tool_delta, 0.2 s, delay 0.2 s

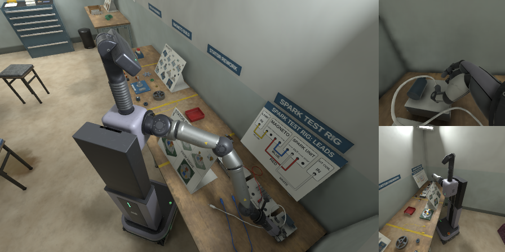R 449 899 226, 80 55 23, 30 -4 -95, 13, tips 14 21 91, 14 57 91, 5 37 62, -8 34 56. Base. Camera 986, 2 73 68, 100 -3 0

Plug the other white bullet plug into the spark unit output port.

R510481454478461512501t500500500i500500500m500500500r500500500 B500500500
